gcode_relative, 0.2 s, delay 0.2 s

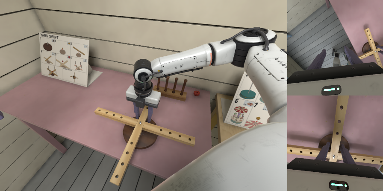R 432 -206 891, -1 0 -100, -77 -64 1, 48. L 450 219 1139, 0 0 -100, 29 -96 0, 80. Base. Head -30 45. Camera 141 -40 1374, 61 -35 -71, -50 -87 0

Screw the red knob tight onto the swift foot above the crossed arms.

T1 G91 G1 X-11.6 Y-25.0 Z24.5 A-0.1 B-0.1 C-0.2 S61.3
